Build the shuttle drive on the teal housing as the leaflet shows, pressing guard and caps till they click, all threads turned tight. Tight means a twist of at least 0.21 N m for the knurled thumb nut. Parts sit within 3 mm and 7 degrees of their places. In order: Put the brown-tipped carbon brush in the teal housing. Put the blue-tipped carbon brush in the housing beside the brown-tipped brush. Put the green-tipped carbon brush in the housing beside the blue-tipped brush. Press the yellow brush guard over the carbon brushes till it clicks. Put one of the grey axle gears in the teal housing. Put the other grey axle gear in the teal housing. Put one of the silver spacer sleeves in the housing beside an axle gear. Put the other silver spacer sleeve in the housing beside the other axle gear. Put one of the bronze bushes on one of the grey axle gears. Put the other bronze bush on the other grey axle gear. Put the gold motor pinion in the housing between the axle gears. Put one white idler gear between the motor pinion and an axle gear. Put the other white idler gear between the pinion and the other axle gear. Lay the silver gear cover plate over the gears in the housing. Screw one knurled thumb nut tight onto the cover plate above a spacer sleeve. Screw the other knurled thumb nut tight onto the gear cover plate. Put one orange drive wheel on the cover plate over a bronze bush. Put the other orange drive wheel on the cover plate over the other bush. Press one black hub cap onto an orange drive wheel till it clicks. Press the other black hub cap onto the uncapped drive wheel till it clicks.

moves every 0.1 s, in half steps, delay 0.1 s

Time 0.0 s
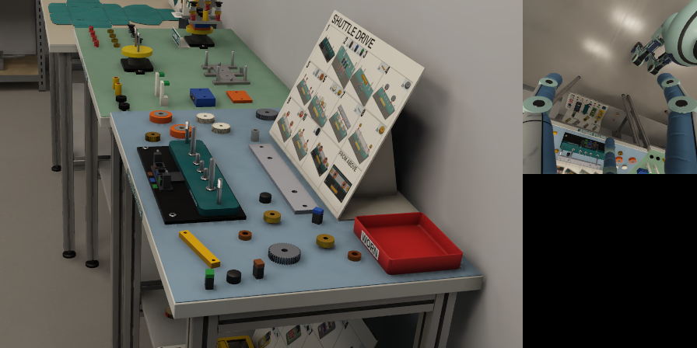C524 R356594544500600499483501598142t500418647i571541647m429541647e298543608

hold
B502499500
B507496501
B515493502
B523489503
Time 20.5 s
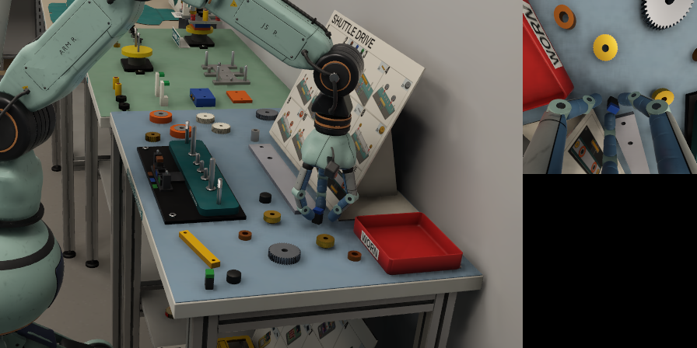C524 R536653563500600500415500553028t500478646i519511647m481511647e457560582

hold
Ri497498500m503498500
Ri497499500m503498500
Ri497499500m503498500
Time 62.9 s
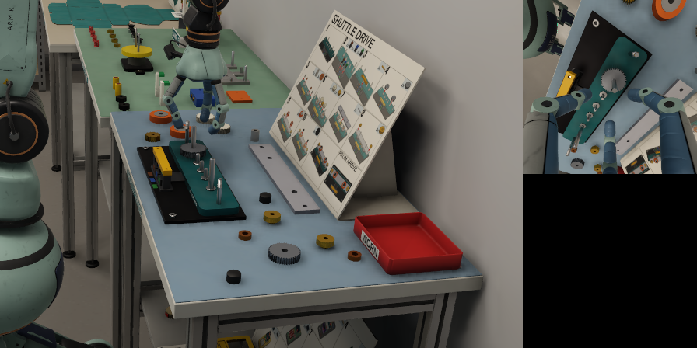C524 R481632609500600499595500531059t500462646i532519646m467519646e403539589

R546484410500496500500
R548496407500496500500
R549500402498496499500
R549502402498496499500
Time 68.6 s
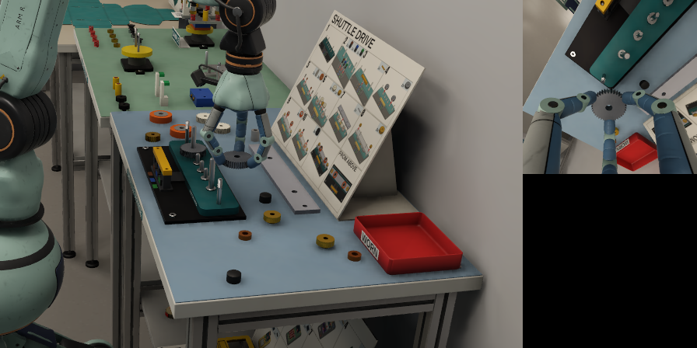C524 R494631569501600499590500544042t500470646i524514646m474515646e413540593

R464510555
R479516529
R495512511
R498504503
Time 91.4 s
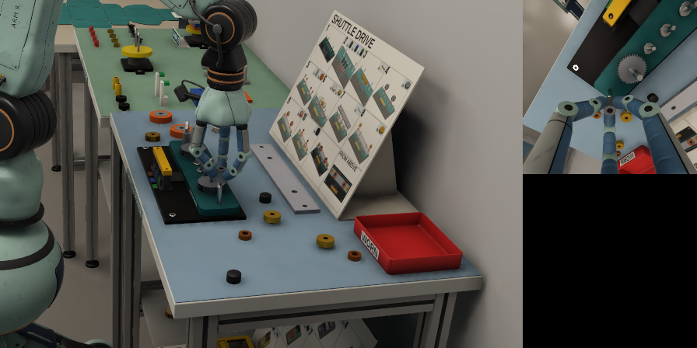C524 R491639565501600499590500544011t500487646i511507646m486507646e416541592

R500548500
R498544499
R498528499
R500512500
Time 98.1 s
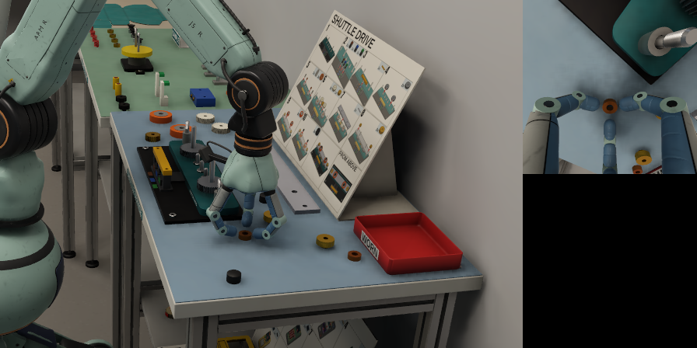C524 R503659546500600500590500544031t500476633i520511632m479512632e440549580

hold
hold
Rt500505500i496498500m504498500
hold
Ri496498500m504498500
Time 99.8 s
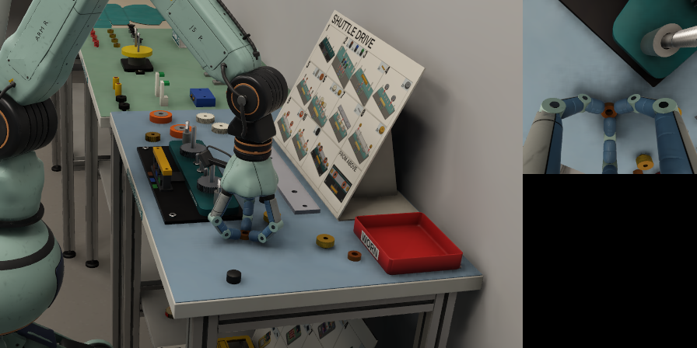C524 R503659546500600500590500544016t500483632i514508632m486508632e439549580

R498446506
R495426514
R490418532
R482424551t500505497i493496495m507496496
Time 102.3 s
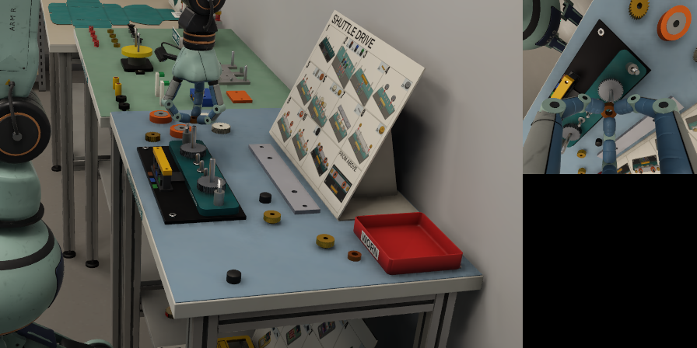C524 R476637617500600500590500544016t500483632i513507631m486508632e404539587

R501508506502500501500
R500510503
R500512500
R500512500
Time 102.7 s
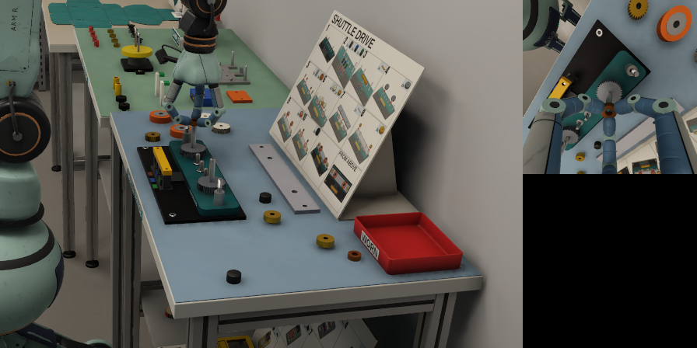C524 R476640618499600500590500544016t500483632i513507631m486508632e405539588

R500510500
R500506500
hold
hold
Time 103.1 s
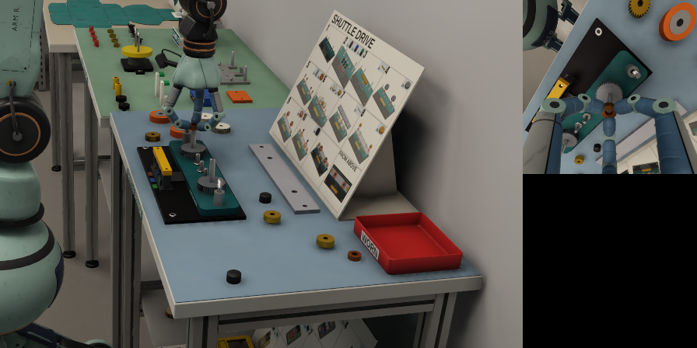C524 R476641618499600501590500544016t500483632i513507631m486508632e406539588

R500520500
R500538500
R500546500
R500540500t500505497i495496497m507496496
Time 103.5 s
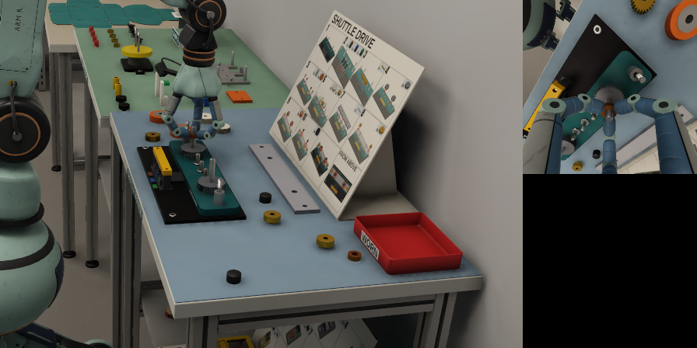C524 R476646618499600500590500544016t500483632i513507631m486507632e408539589

R498528499
R500512500m508496495
Ri494496496
Rt500506496i493496495m509495494
Rt500507496i491495495m510495494
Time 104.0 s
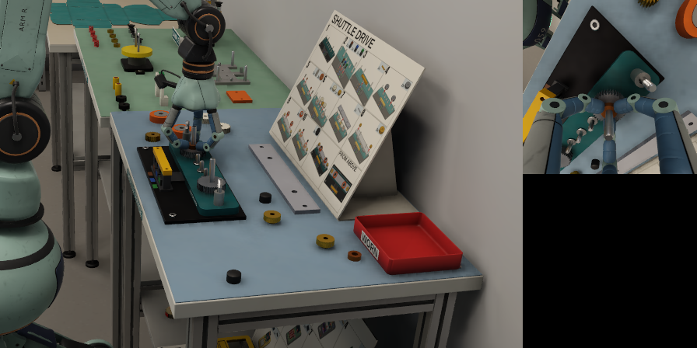C524 R476651618499600501590500544016t500483632i514507632m486508632e411540590

hold
Rt500505497i494496496m507496495
Rt500502499i498499499m503498499
Rt500499500i501500500m499500500
Rt500497500i503502500m497502500
Rt500495500i504502500m495503500
Rt500493500i506504500m494504500
Rt500496501m494504501
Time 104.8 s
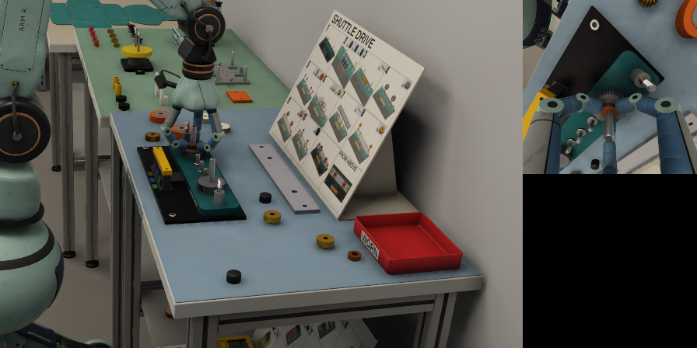C524 R476651618499600501590500544022t500480632i516508632m483509631e411540590

Ri503503501
R500498500m496503502
R500486500
R502472497
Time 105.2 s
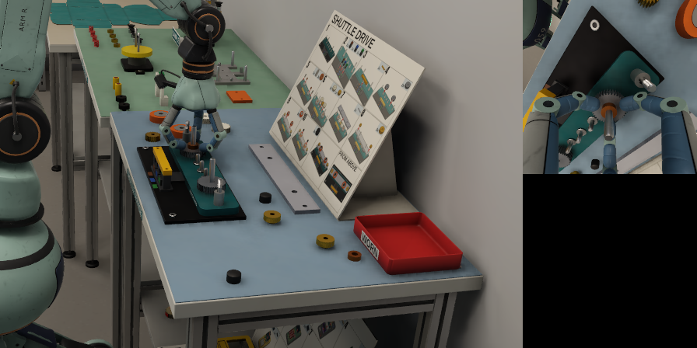C524 R476651618499600501590500544033t500476633i521512632m477513633e410540590

R514452483m502499500
R530442467500504497500
R549460444
R563486427501504498500
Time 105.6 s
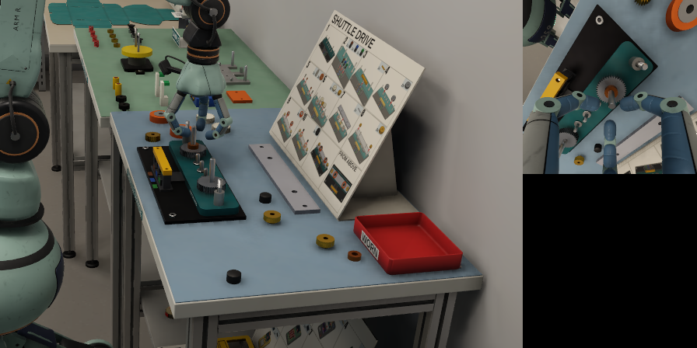C524 R481641613501600501590499543032t500476633i521512633m478513633e407539590

R573498417500506497500m501499500
R571502416501506496500
R570502417501504496500
R572502419498504496500
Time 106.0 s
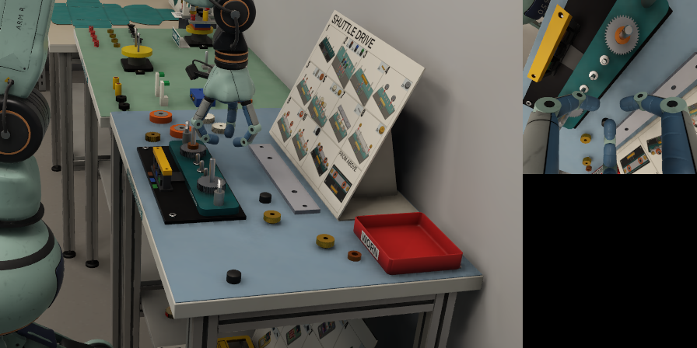C524 R494640597502600502592497540032t500476633i521512633m479512633e415541592

R573502417498504496500
R573502417499504494500
R570502417499506494500
R570502417499506494500
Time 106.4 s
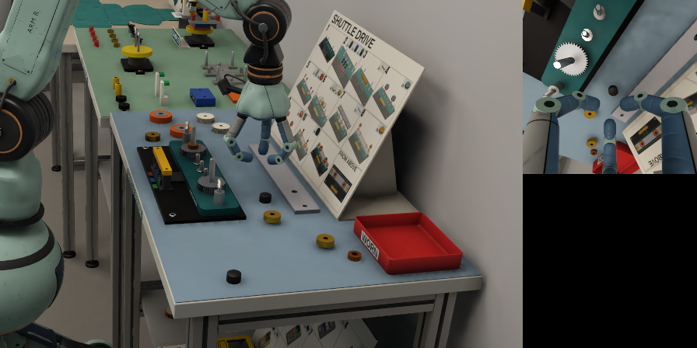C524 R512639577505600502593495536031t500476633i521512633m479512633e432545589

R573502417501504496500
R573502417501504496500
R572504419498504496500
R570502417498506496500
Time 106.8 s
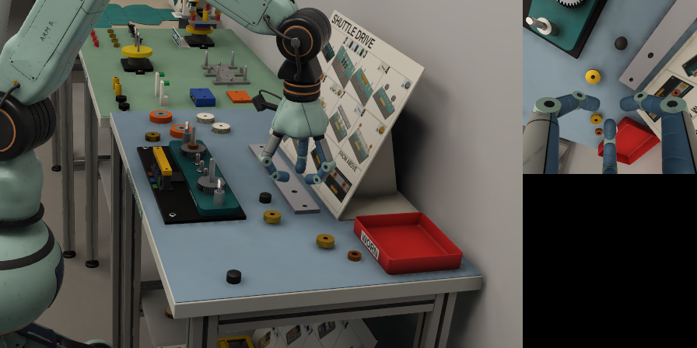C524 R528639559507600503594492533031t500476633i521512633m479512633e447553581

R570504417501506496500
R572508419501504496500
R561530431501504496500
R547552447501504496500
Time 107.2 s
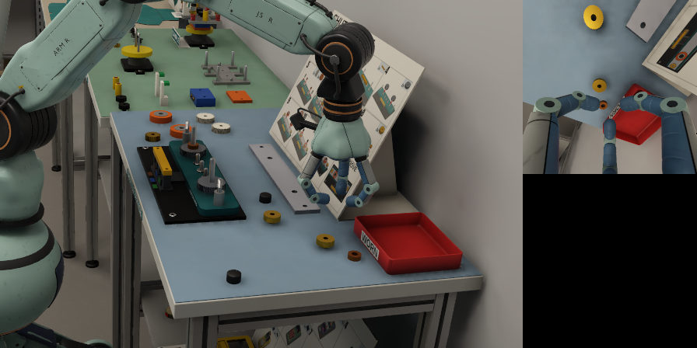C524 R543641541509600503595490530031t500476633i521512633m479512633e460565571

R526556470
R510546490498502496500
R500526500
hold
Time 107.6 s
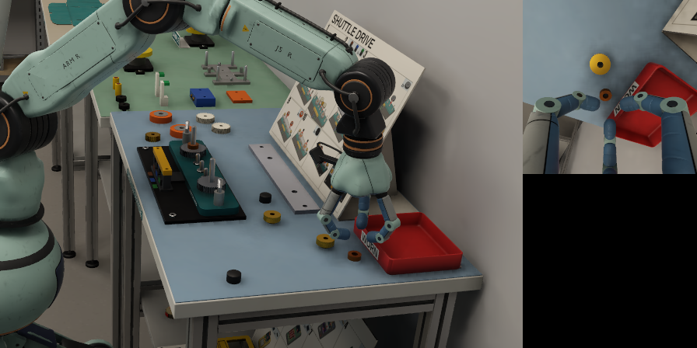C524 R548651535511599503595489528031t500476633i521512633m479512633e464570568

hold
hold
hold
R498516499
R497534498
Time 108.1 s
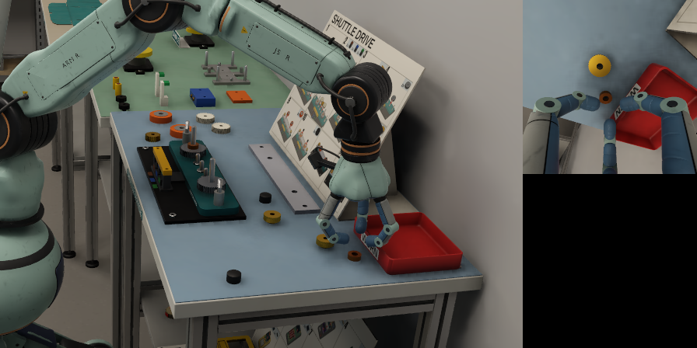C524 R548652535512599503595488528031t500476633i521512633m479512633e464570568

R497536498
R498530499
R498516499
hold
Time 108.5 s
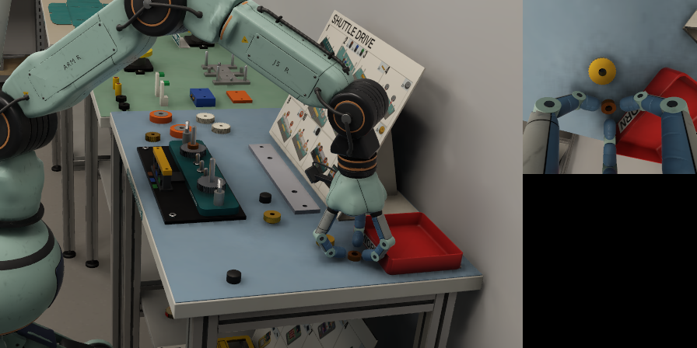C524 R548659535512599503595488528031t500476633i521512633m479512633e465571567

R500500500
hold
Rt500505500i496497500m505497500
hold
Ri496497500
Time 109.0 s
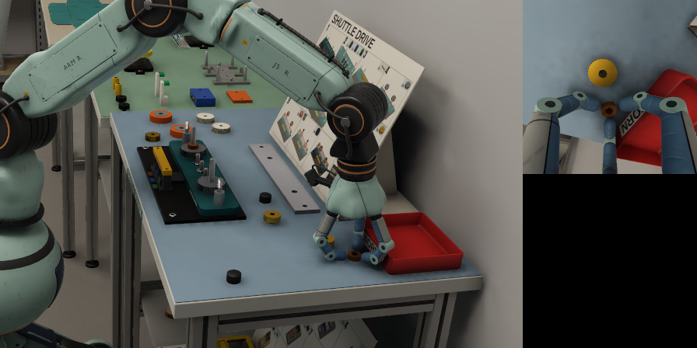C524 R548659535512599503595488528027t500479633i519511633m481511633e466571567

Rt500504500i495498500m505497500
Ri495498500m505497500
Rt500504500i495498500m505497500
Rt500499499i495497499m500500499
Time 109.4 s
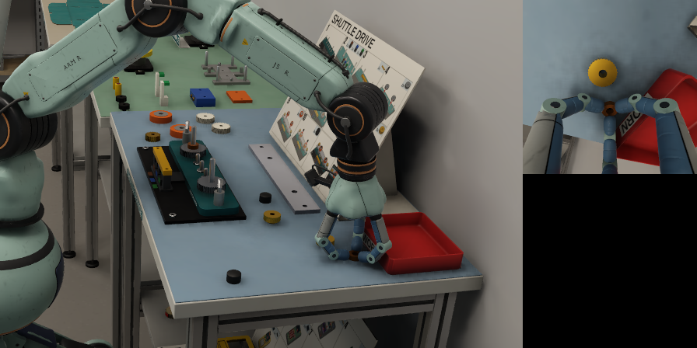C524 R548659535512599503595488528017t500483633i514508633m486508634e466571567

Rt500502497i496498497m505497496
Rt500505496i493496494m509495493
Rt500504498i497498497m506497496
hold
R500500500i496498497
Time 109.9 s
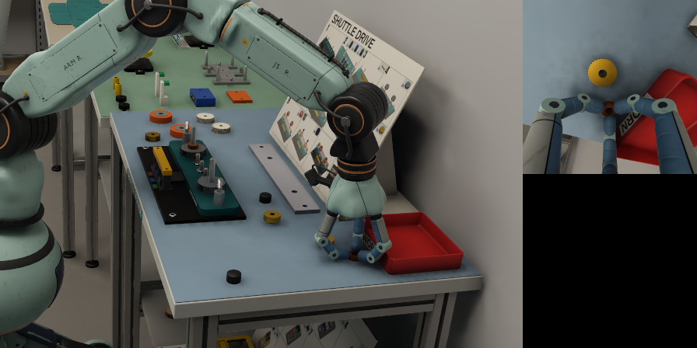C524 R548659535512599503595488528016t500483632i513507632m486508633e465571567

R500496500t500504498i495497497m507496496
R500484500t500505498i494497496m507495496
R500468500
R496444502502496501500t500505497i493497495m508495495
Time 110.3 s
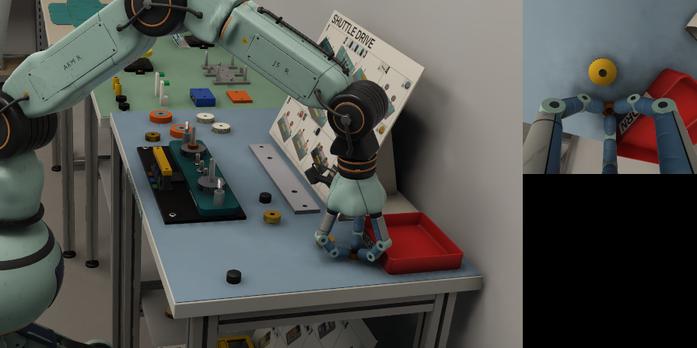C524 R548658535511599503595488528016t500483632i513507632m487508633e465570567

R489424509502492501500
R473420520500488500500t500506496i492496495m508494494
R458422532500488500500i493497495
R442442545500488500500i492496495
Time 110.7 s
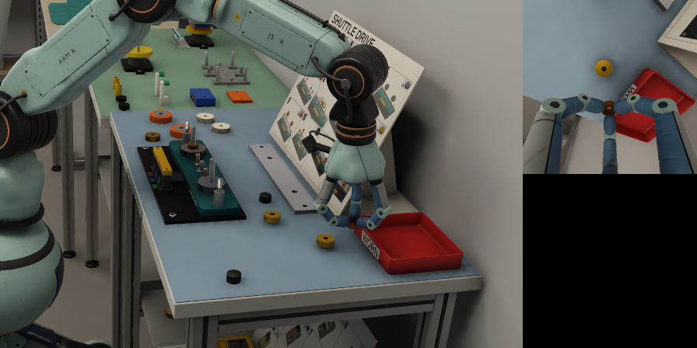C524 R545643537511599504594488533015t500483633i513507632m487508633e460565570

R430462554500488500500
R423480558502488501500i491496494m509493493
R419490560500488503500t500507495i490495493m510493492
R419498560500490503500t500508495m511492492
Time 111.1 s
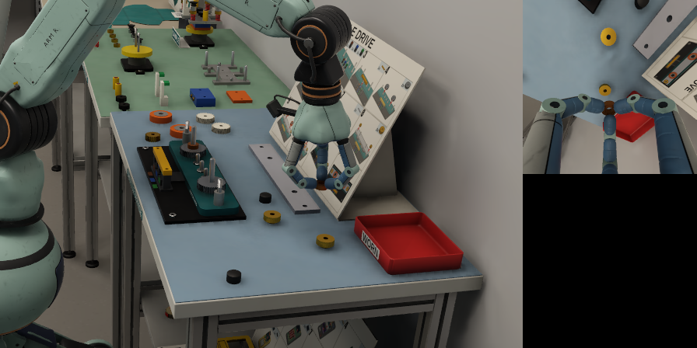C524 R530634548512599505590487541015t500483633i513507632m487508633e445552579

R419500560502488501500
R420500558502488501500
R421498560500488503500
R420498561500488503500
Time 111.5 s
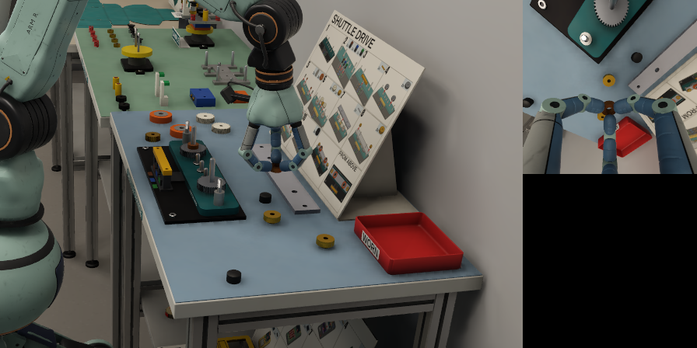C524 R512634561511599506586487549015t500483633i513507632m487508633e429544587

R420500558502490501500
R424500556502490501500
R432500552500490503500
R454508534500492503500
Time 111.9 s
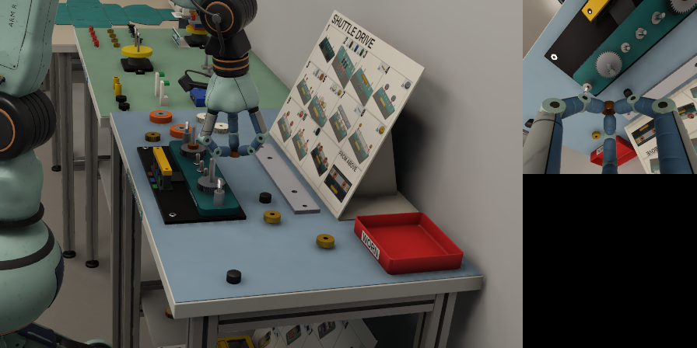C524 R494634574511599507582487556015t500483633i513507632m487508633e411540593

R476516517
R491514506t500507496i491496495m509493493
R499504502t500505497i493497496m507493494
hold
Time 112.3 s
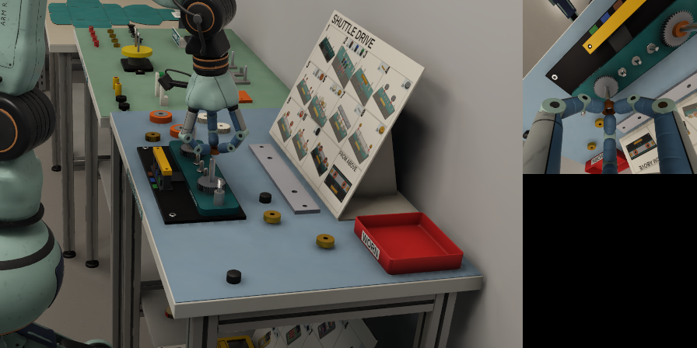C524 R488636579509599507580488559015t500483633i513507632m487508633e405539594

hold
hold
R499504502493500493500
R496510502488500486500
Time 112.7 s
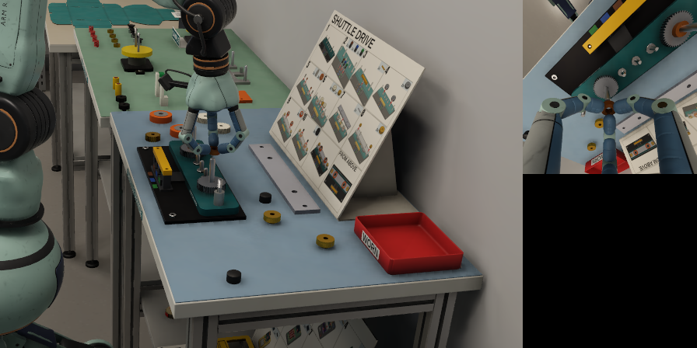C524 R488636579509599507580488559015t500483633i513507632m487507633e405539594

R495512504
R499512502497500498500
R501512498
R498510499
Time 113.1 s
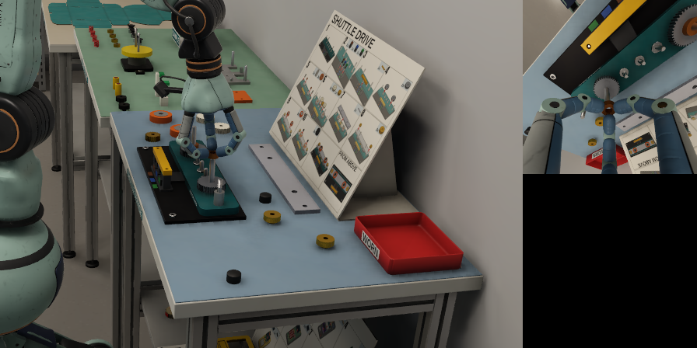C524 R487638580515599502579487560015t500483633i513507632m486507633e401539594

R498506499
hold
hold
hold
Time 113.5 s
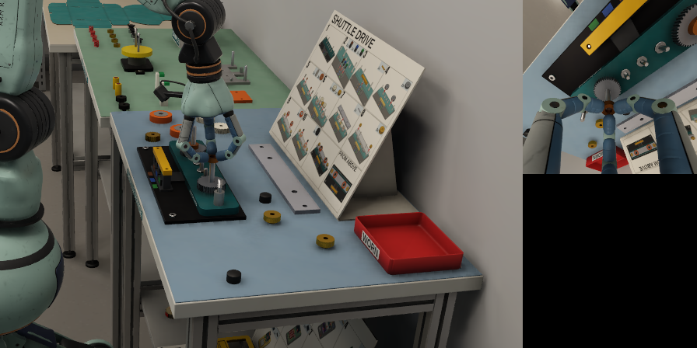C524 R487640580515599501579487560015t500483633i513507632m486507633e402539594

R500518500
R500538500
R500546500
R500542500i494497496
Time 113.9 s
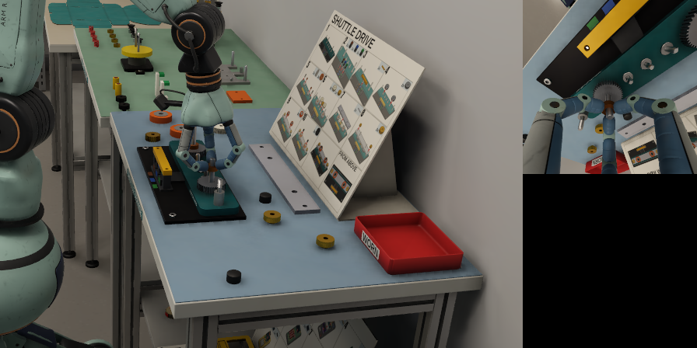C524 R487647580515599501579487560015t500483633i513507632m486507633e406540594

R498526499
R500512500m508494493
hold
R500502500t500506496i493496495m509494492
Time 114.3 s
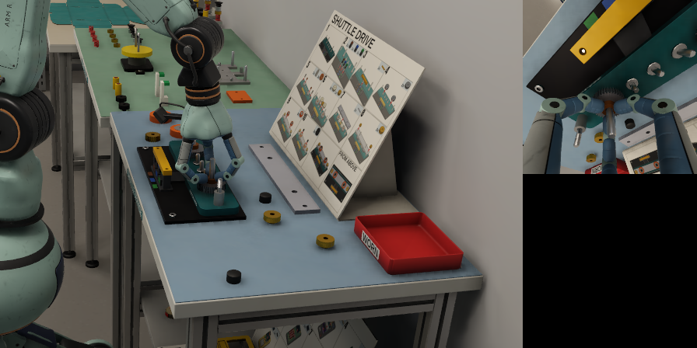C524 R487650580515599501579487560015t500483632i513507632m486507633e408540593

Rt500507496i492495495m510493492
Rt500508496i491495494m511493491
Rt500506497i493496496m509494494
Rt500502499i497499499m503498498
Rt500499500i501500500m499500500
Rt500496500i503502500m497502500
Rt500494500i505503500m495503500
Rt500492500i508505500m492505500
Rt500496500i506503500m495504500
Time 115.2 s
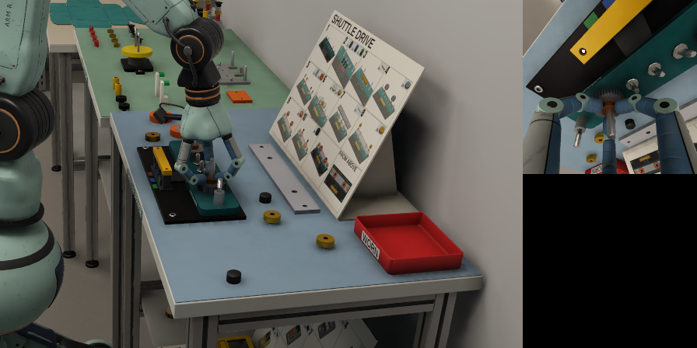C524 R487650579515599501579487560021t500479632i515509632m484508633e408540593

Rt500499500
R500498500
R500486500
R499472502
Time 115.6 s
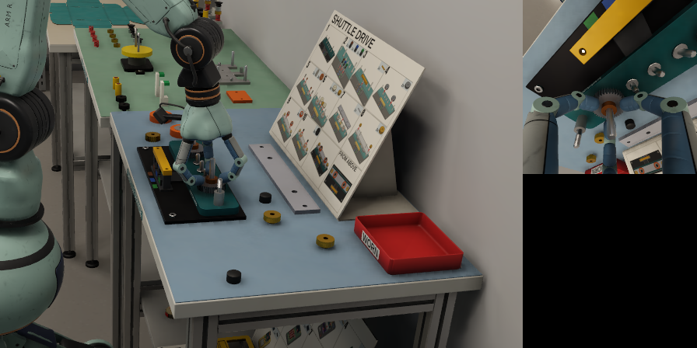C524 R487650580515599501579487560032t500476632i521512632m479512633e407540593

R496448509500498500500
R491436520499496502500
R475452549498492503500
R462478578498488506500
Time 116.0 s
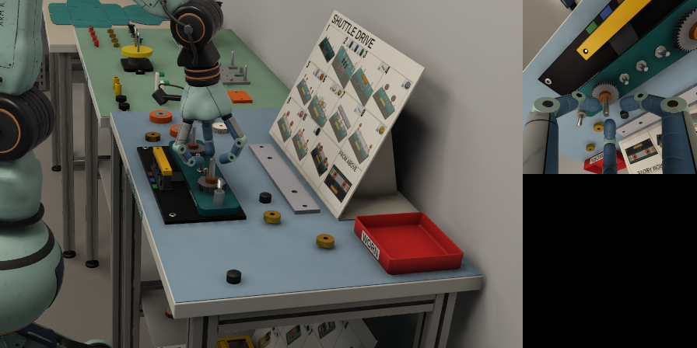C524 R485639583515599501578488561032t500476632i521512632m479512633e398539594

R456494591498488506500
R453500591500488507500
R453502591500488507500
R453502594500488507500
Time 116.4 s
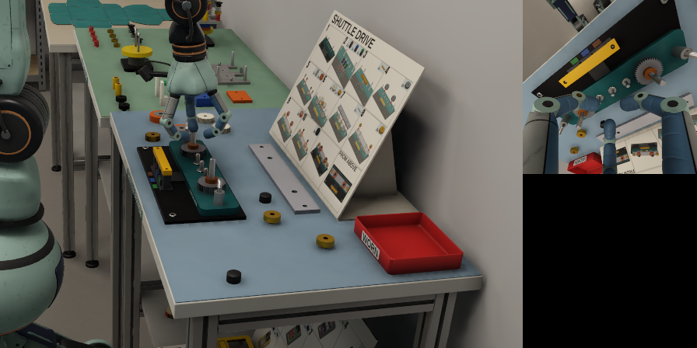C524 R475637602511599500573492568032t500476632i521512632m479512633e391539586

R452502596500488507500
R453502594501488506500
R453502594501486506500
R453502594501486508500
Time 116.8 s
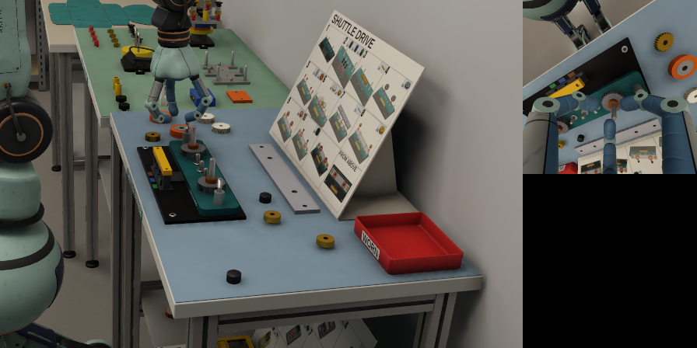C524 R465637623507600499566496575032t500476632i521512632m479512633e397539579

R454508593501488508500
R454520590501488508500
R464544572503488507500
R475566549501490506500
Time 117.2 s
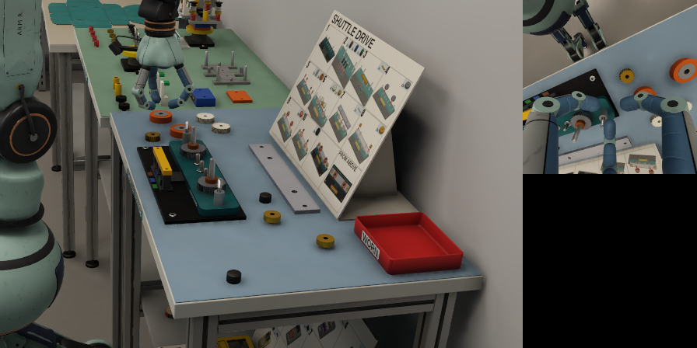C524 R456639640503600499560499580032t500476632i521512632m479512633e405539580

R486562527501494506500
R493546510
R497524500502498501500
hold
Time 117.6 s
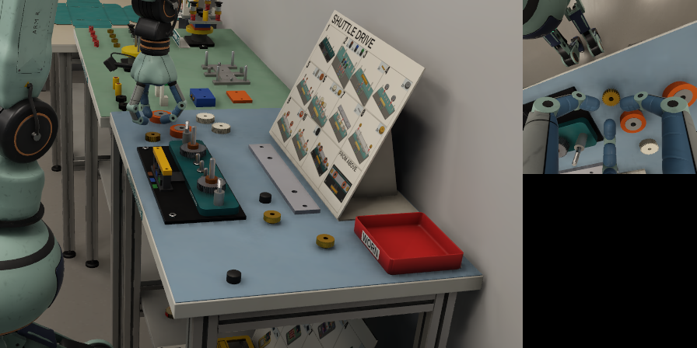C524 R453652647500600499556501583032t500476632i521512632m479512633e413540589

hold
hold
hold
R503510502t500497500i503502500m497502499
R505522503
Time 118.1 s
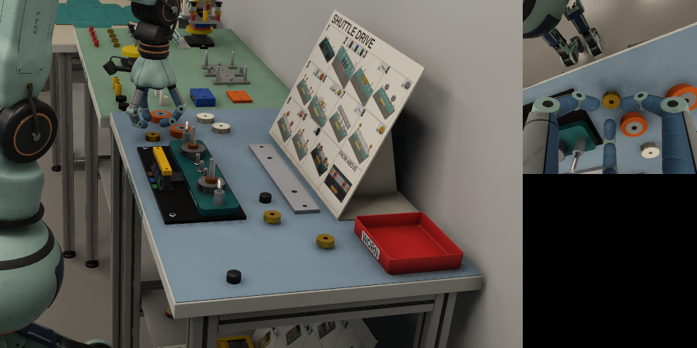C524 R453652647500600500555500583032t500476632i521512632m479512633e413540589

R503530502
R502530501m499501500
R502524501
R502518501
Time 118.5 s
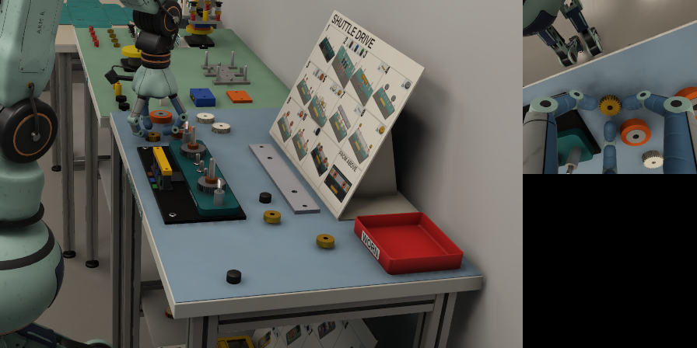C524 R453658648500600499555501583038t500473632i524514632m476514632e416541592

hold
hold
R500500500
hold
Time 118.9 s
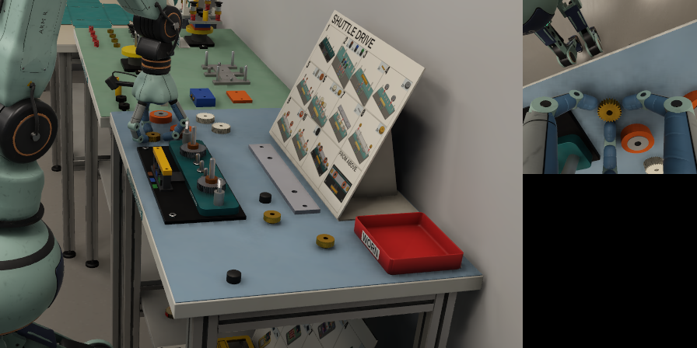C524 R453660648500600500555501583039t500473632i524514632m476514632e417541594

Rt500506500i496498500m504498500
hold
Ri496498500m504498500
Rt500503500i496498500m504497500
Ri496498500m504497500
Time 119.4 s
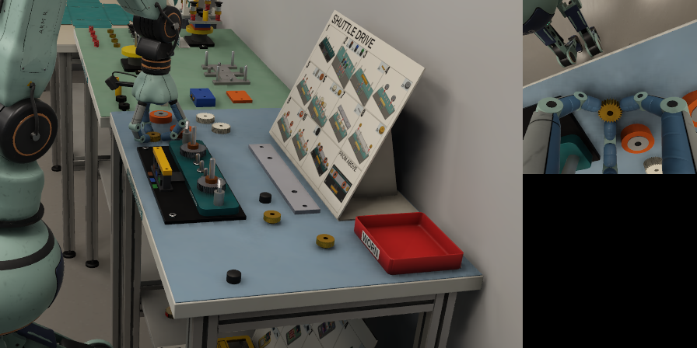C524 R453660648500600500555501583028t500479633i520511632m481512632e417541594

Rt500503500i496498500
Rt500499500i500499500m500499500
Rt500502498i496497497m504498497
Rt500505496i492495494m508496495
Rt500507495i489494493m511494493
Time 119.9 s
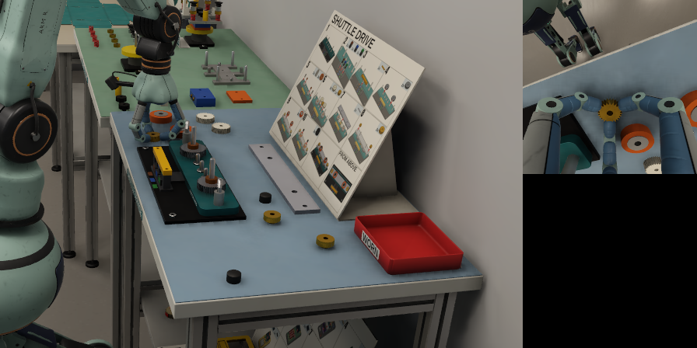C524 R454660648500600500555501583024t500479632i518510632m483510632e417541594

R500498500m509495494
R500486500t500506497m509495495
R500468500
R502444494500496500500
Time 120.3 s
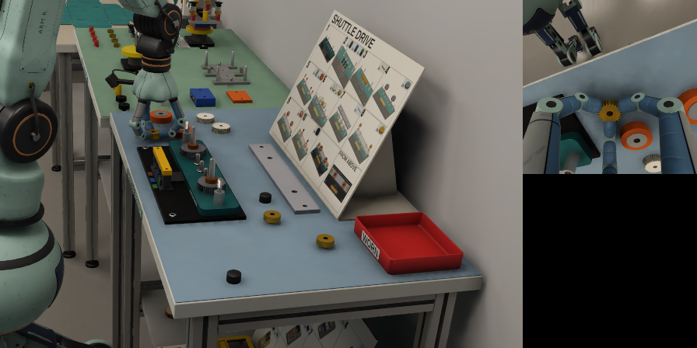C524 R454657648500600500555500583023t500480632i517510632m483509631e415541592

R506426487501490498500
R517418473500488500500
R527422458499488502500
R537440440500488500500
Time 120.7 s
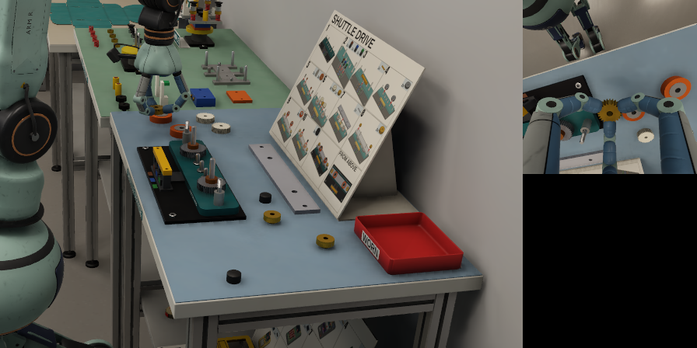C524 R457640642500600500548500587023t500480632i517510632m483509631e407539583

R543458425500486500500
R548478419500486500500
R550492415498486499500
R551500414498488499500
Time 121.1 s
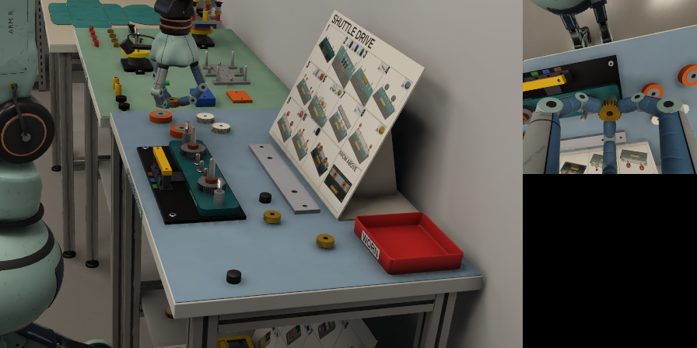C524 R467634625500600501539499592023t500480632i517510632m483509631e399539582

R552502412498488499500
R552504412498486499500
R549512417498486499500
R541536431498488499500
